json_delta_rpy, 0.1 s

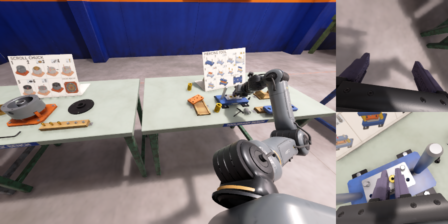R -86 -861 948, 10 -66 -74, -99 -15 0, 16. L 503 96 634, 23 -25 -94, -36 -92 16, 94. Base. Head -73 43. Camera 184 -79 1396, 21 -70 -68, -96 -29 0

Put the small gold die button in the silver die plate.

{"right": {"position": {"x": 0.0, "y": 0.0, "z": -1.1}, "grip": 0.00}}
